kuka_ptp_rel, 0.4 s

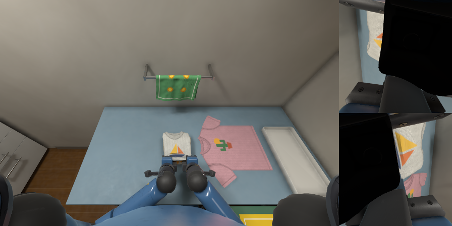R joints -39 -29 132 -26 -72 -50, 359 -107 65, 64 -1 -77, 77 0 64, 7. L joints -57 -17 124 -33 -83 -37, 357 12 65, 65 0 -76, -76 1 -65, 7. Torso joints 671. Base. Head 0 52. Camera 105 0 791, 62 0 -78, 0 -100 0

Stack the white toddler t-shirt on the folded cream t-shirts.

R: GRIP(25.6)
L: PTP_REL {A1 -0.11, A2 -0.18, A3 0.07, A4 -0.12, A5 0.30, A6 0.23}
L: GRIP(28.0)
